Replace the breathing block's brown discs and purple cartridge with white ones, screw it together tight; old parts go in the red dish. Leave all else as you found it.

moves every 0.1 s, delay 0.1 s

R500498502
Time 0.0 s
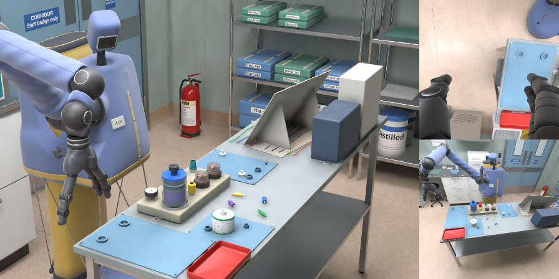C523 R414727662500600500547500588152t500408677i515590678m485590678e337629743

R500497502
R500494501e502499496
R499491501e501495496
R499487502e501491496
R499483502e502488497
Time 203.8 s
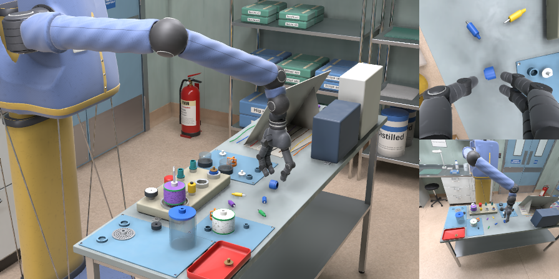C523 R561764794501600499428501570045t500465676i515533678m485533678e468631757

R498495501500461500500
R498498500500457500500
R498498500500455500500
R497499500500454500500
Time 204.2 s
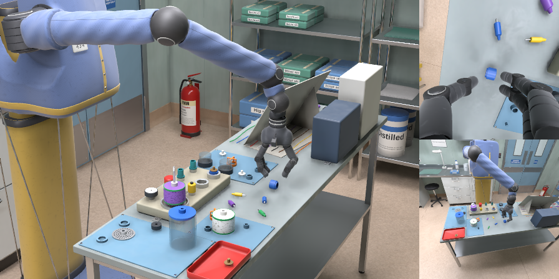C523 R560762793501600499402501520045t500465676i515533678m485533678e469623760

R498499501499454500500
R498498500500454500500e504484518
R498498501500455500500e503490513
R497498500500456500500e500503499
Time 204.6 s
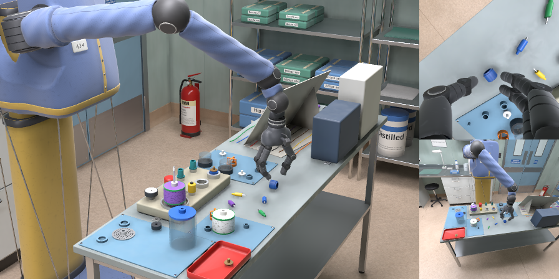C523 R560762793500600499411500455045t500465676i515533678m485533678e470615766

R498499500500460500500e499515490
R499499499500466500500e499516490
R499499500500475500500e500515493
R499499502500486500500
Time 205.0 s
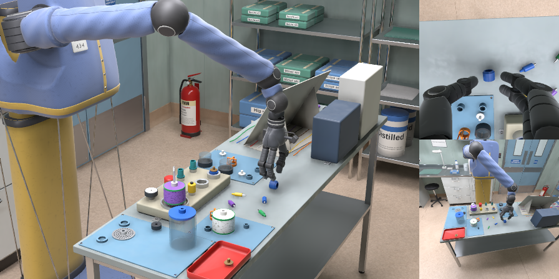C523 R559762793500600499446500416045t500465676i515533678m485533678e469616764

R499499502500494500500e501510498
hold
hold
hold
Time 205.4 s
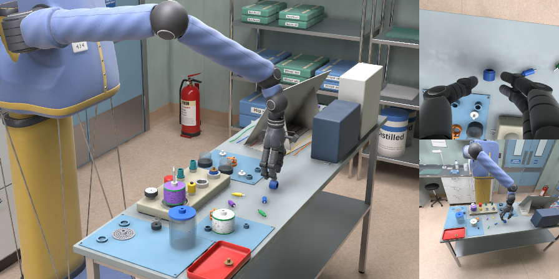C523 R559762793500600499454500411045t500465676i515533678m485533678e468618762

R499509502e503518500
R499519503500499500500e503529497
R499525503e503537496
R500522502e502533497
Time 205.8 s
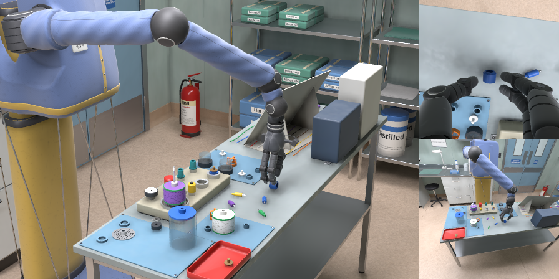C523 R559768793500600500455500411045t500465676i515533678m485533678e469623761

R499514502e502524500
Re501512500
hold
hold
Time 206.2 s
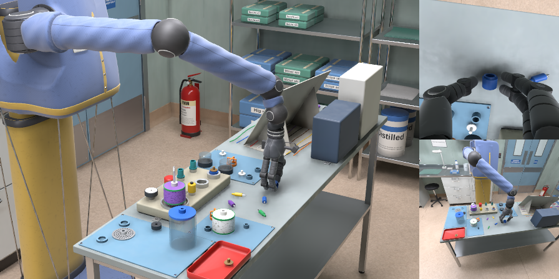C523 R559773793500600500455500411045t500465676i515533678m485533678e469631759

Rt500503500i500497500m500496500
Rt500504500i500496500
Rt500504500m500495500
Rt500504500i500496500m500496500
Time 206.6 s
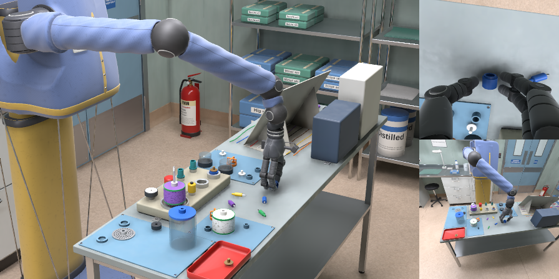C523 R559773793500600500455500411040t500468676i515530678m485530678e469632759

Rt500504500i500496500m500496500
Rt500504500i500496500m500496500
Rt500504500i500496500m500496500
Rt500504500i500496500m500496500
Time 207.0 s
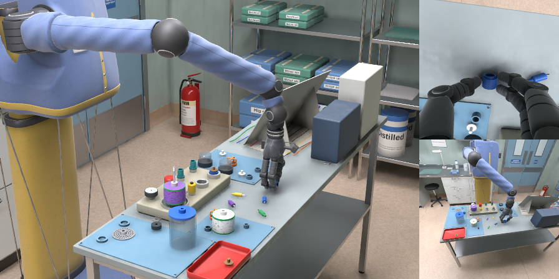C523 R559773793500600500455500411031t500473676i515526678m485526678e469632759

Rt500501500i500496500m500496500
Ri500499500m500499500
Rt500504499i500498499m500497499
Rt500508497i500496498m500496498
Rt500509497i500495498m500495498
Rt500509497i500494498m500494498
Rt500508498
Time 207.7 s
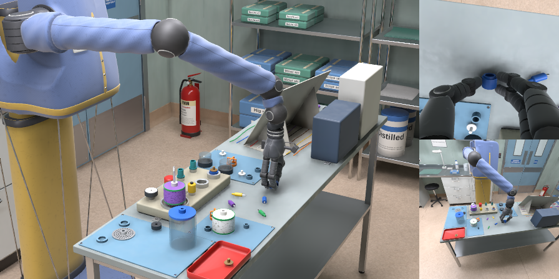C523 R559773793500600500455500411027t500475676i515524677m485524678e469632759

hold
hold
R499496501
R499493501499500499500
R499490502498500497500
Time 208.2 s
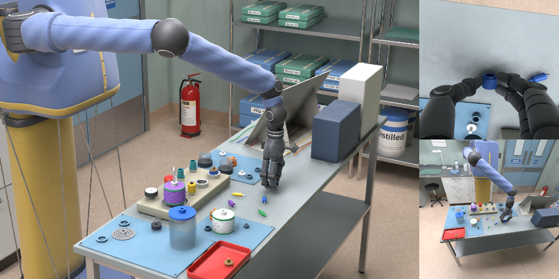C523 R559772793500600500455500411026t500475676i515524677m485524678e469631759

R499488502497500494500
R498489502494500490500
R497491502492500486500
R497493503490500482500e491493484
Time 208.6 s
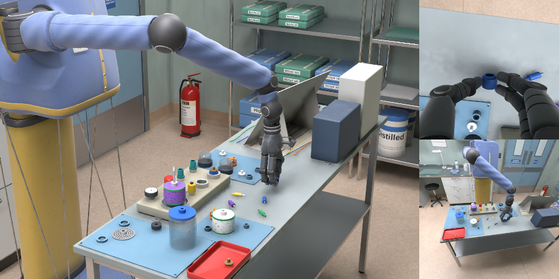C523 R559768793509599495455499411026t500475676i515524677m485524678e467627755

R497495502489500479500e491504481
R497499503489500477500e493510484
R497501503488500476500
R497501503488500476500e500520495
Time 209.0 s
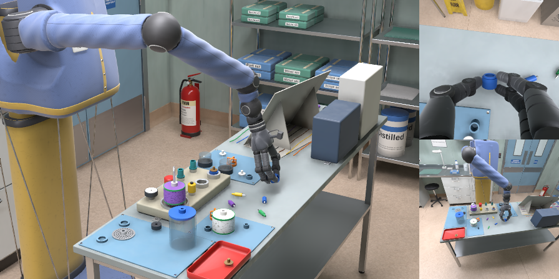C523 R559767793536591481455499411026t500475676i515524677m485524678e463625748

R497501503487500476500e501530496
R497503502488500477500e501541493
R498504501488500478500e502539500
R498506501489501479500e505536509
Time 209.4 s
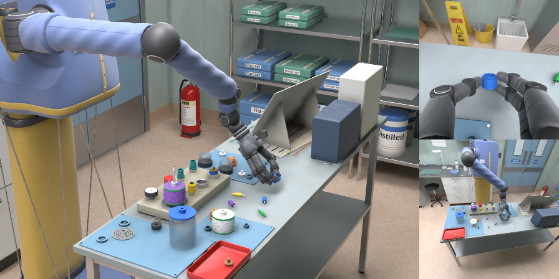C523 R559766794564570468455500411026t500475676i515524677m485524678e463635747

R499506501490501481500
R499507502492500486500
R500506501495500491500
R500504501497500495500
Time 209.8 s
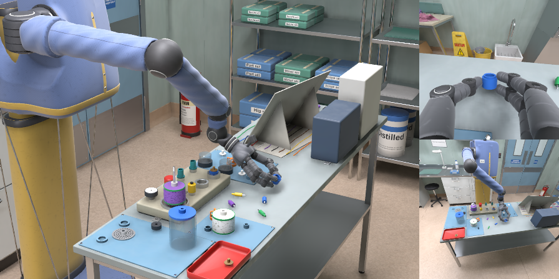C523 R559769793578547460455500411026t500475676i515524677m485524678e465646750

hold
R499500501
hold
hold
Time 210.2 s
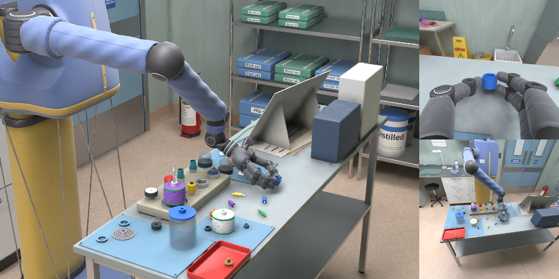C523 R559770793580543459455500411026t500475676i515524677m485524678e466649752

hold
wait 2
R500500502
R499502502
R499504502
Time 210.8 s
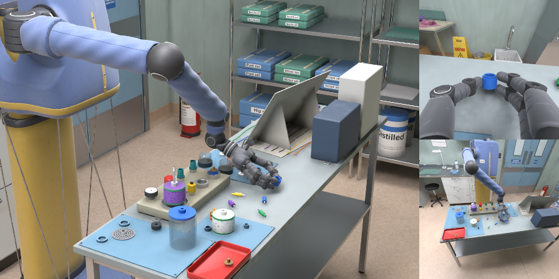C523 R559770793580543459455500411026t500475676i515524677m485524678e466649752

R499505501
R500505501
R499505501
R499498501
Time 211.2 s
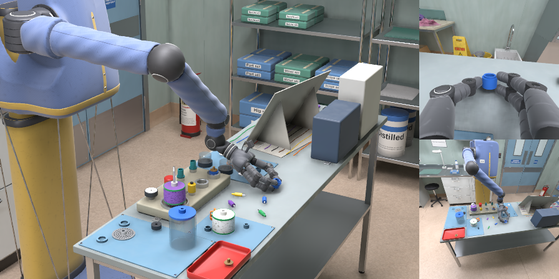C523 R559772793581543459455499411026t500475676i515524677m485523677e466650753

hold
R500499501
hold
hold
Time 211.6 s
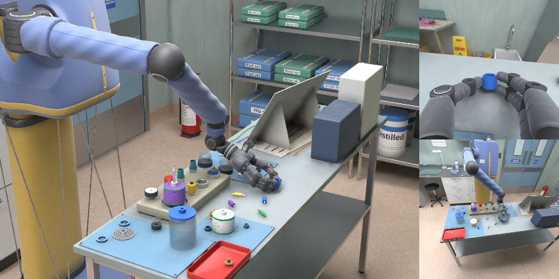C523 R559772793580543459455499411026t500475676i515524677m485523677e466650753

hold
Ri500494499
Rt500504499i500497499m500497499
Rt500499500i500501500m500501500
Rt500498500i500502500m500502500
Rt500497500i500503500m500503500
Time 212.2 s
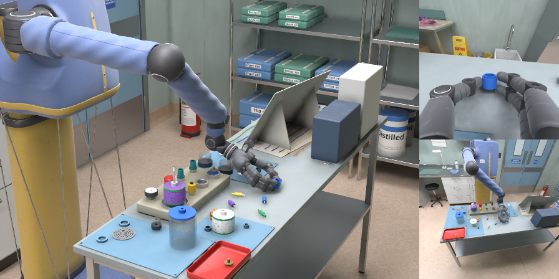C523 R559772793580543459455499411027t500474676i515525678m485524677e466650753

Rt500497500i500504500m500504500
Rt500493500i500507500m500509500
Rm500510501
Rt500495500m500510501
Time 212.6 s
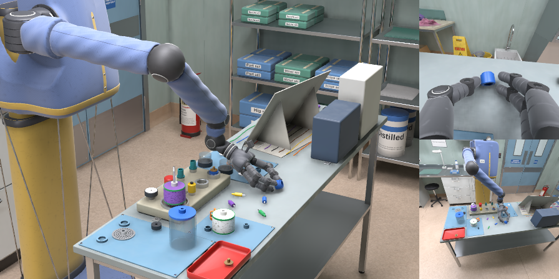C523 R559772793580543459455499411035t500470676i515529678m485527677e466650753

Rm500508501
hold
R499498501
Ri500501500
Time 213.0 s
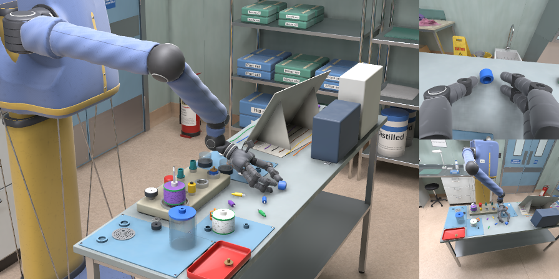C523 R559772793580543459455499411046t500465677i515533678m485536678e466650753

Rm500500501
R499498502m500497500
R499495502500500501500m500496500
R500492502501500502500
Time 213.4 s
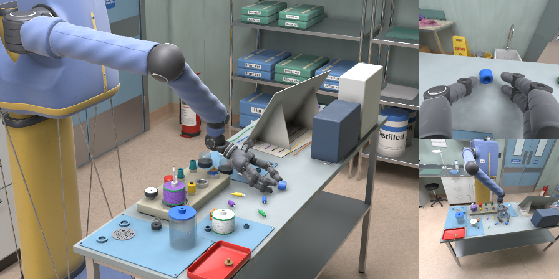C523 R559772793580543459455499411047t500465677i515534678m485536679e466650753

R501487501503500505500
R501484501505500509500
R501482501507500514500
R501482500510500520500
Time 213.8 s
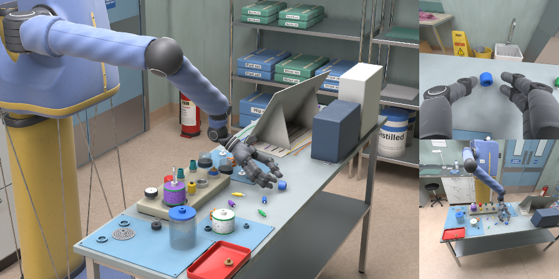C523 R559768793576552461455500411046t500465677i515534678m485534678e465644750

R503485501517505521500
R504490501524514519500
R503496500527521518500
R504497499527524518500
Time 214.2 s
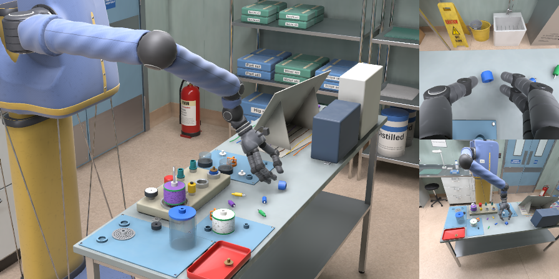C523 R559764793554579471443509418046t500465677i515534678m485534678e461637742

R504496500525525518500
R504497500522525518500
R504498500518524518500
R503499500514522518500e514513525
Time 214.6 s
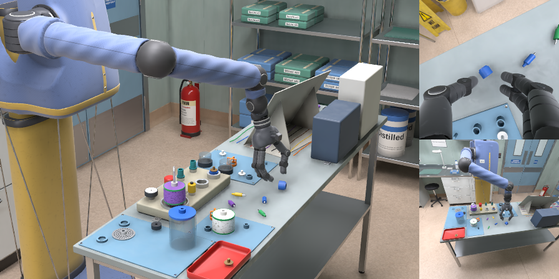C523 R560763793523596488416514448046t500465677i515534678m485534678e460643740

R502499501510518515500e516500529
R501498501507514511500e515492526
R501497500504508507500
R499499500501504503500e507497512
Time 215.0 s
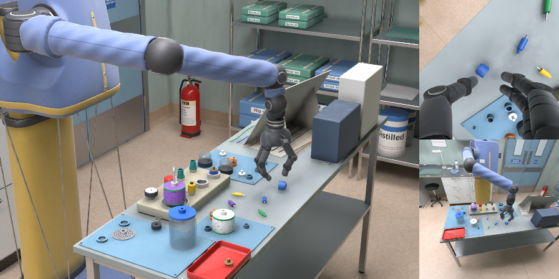C523 R561764793502600499404502472046t500465677i515534678m485534678e465644749

R499499500500501501500
hold
hold
R502499501500493501500
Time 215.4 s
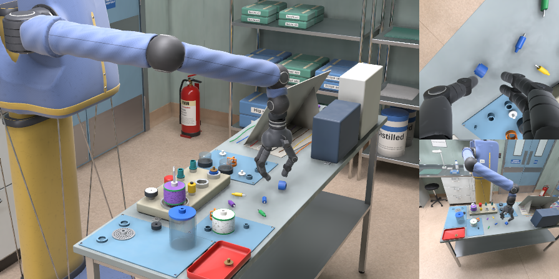C523 R560764793500600499404500473046t500465677i515534678m485534678e466642752

R504499500501485503500
R507499500502473505500
R509499499504464507500
R510499498505460508500
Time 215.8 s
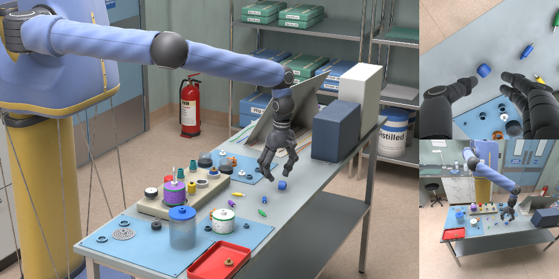C523 R563764792495600501415496448046t500465677i515534678m485534678e468641757

R510499498506460507500
R509499499507463506500e518508559
R507499498507468505500
R505498499505476503500
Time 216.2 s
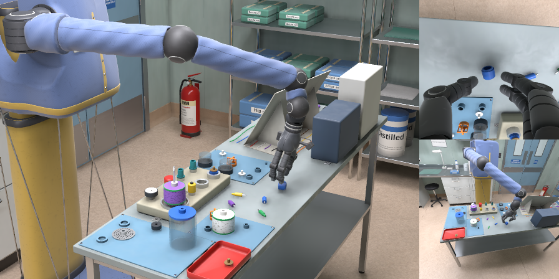C523 R567764791483598505455496411046t500465677i515534678m485534678e475641777

R502498500503486502500
R499499500501494501500
R498499500500498500500
hold
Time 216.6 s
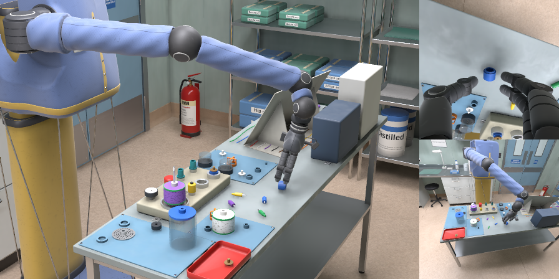C523 R568764791479598506472499404046t500465677i515534678m485534678e478644789

R497499501
hold
hold
hold
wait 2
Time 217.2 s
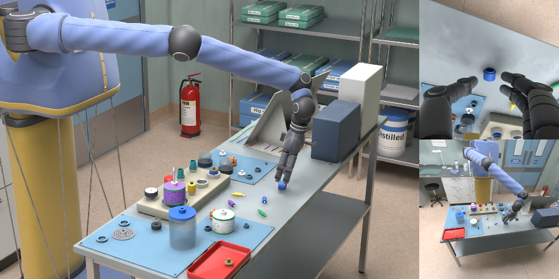C523 R568764791479598505472499404046t500465677i515534678m485534678e478643788

R496499500
R495499500
R496499500
hold
hold
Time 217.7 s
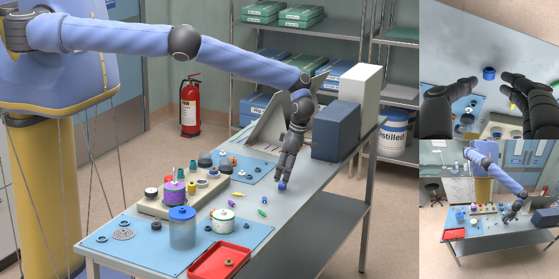C523 R567764791479598505472499404046t500465677i515534678m485534678e478643787

R498508502
R498516502
R497520502
R498516501
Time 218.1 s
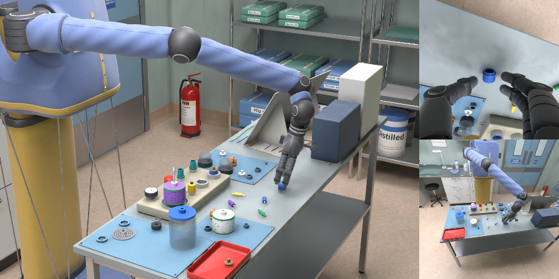C523 R567767791479598505472499404046t500465677i515534678m485534678e478646789

R498510501
hold
hold
hold
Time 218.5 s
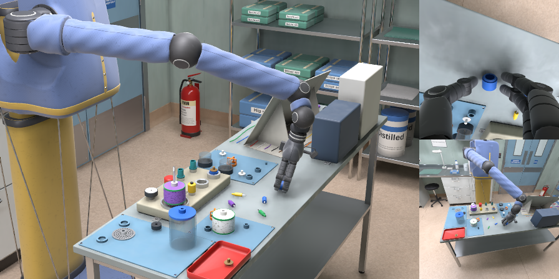C523 R568772791479598505472499404046t500465677i515534678m485534678e478650791

Rt500504500i500497500m500495499
Rt500505500i500496500
Ri500496500m500495500
R497499501t500505500i500496500m500496500
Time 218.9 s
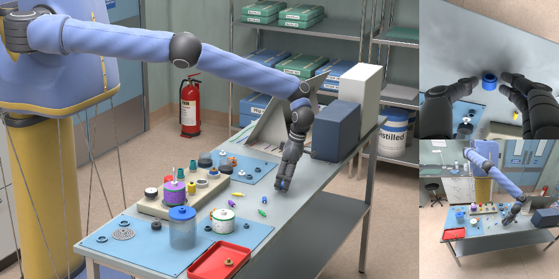C523 R568772791479598505472499404041t500468676i515532678m485531678e478650790

Rt500505500i500496500m500496500
Rt500505500i500496500m500495500
Rt500505500i500496500m500495500
Rt500505500i500496500m500496500
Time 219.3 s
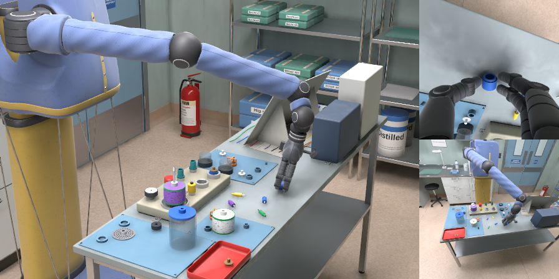C523 R568772791479598505472499404031t500474676i515527678m485527678e478650790

Rt500499500i500496500m500501500
Rt500499500i500496501m500501500
Rt500503499i500499500m500498499
Rt500508498i500499499m500495499
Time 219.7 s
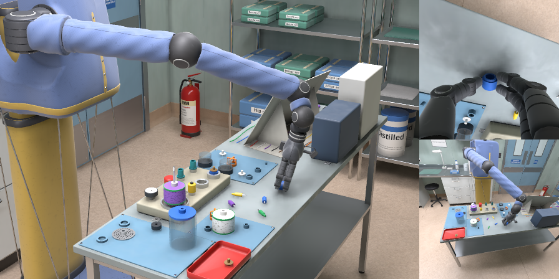C523 R568772791479598505472499404028t500474677i515524678m485526678e478650790

hold
Rt500505499i500498499
Rt500505499i500496499m500495499
Rt500505498m500494498
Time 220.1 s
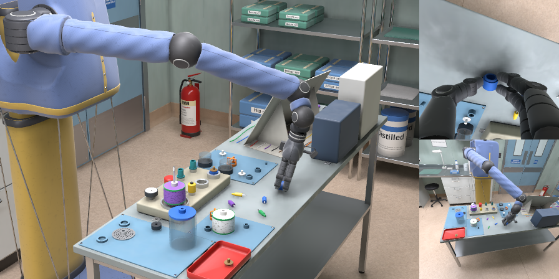C523 R568772791479598505472499404025t500477676i515525678m485525678e478650790

Rt500506498i500495499
hold
R497497500t500507498m500494499
R497496500
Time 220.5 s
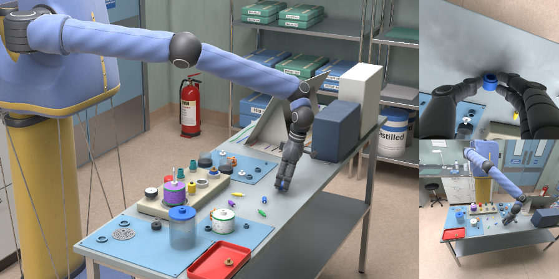C523 R568772791479598505472499404025t500477676i515524678m485525678e478650790

R495495500499500498500
R495492501498500495500m500493498e493490470
R494489501497500490500i500495498e487482447
R493490502497500487500t500508498i500494498m500492498e482481440
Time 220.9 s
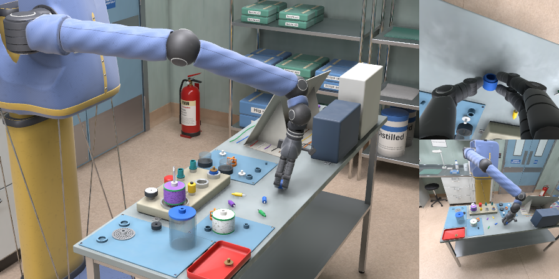C523 R567770791484599503472498404025t500477676i515524678m485525678e477646783

R493490503496500484500t500508497e479486439
R491496505495500481500e475498438
R492494505494500478500e473497441
R490497504494500476500
